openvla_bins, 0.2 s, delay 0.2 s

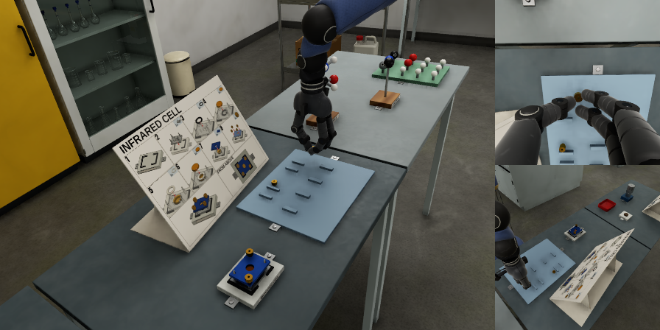R 190 -56 1149, 10 82 57, 76 30 -57, 3, tips 0 -14 176, 15 16 178, -15 7 176. Camera 684, -10 -82 -57

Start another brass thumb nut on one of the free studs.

127 127 126 130 121 129 0 128 128 128 128 128 128 128 128 128
